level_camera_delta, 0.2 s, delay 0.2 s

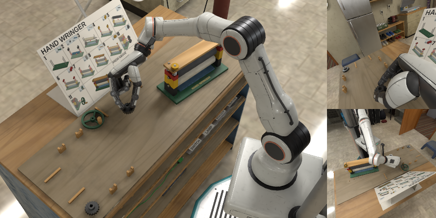R -123 1054 870, 14 67 -73, -99 7 -13, 6, tips 21 49 176, 22 87 178, 9 64 89, -14 60 80, -31 60 72. Camera 1172, 1 78 63, 100 -1 0

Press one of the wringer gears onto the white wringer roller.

R576435506489516477494t500511497i502486496m500500500r499501499l501499501
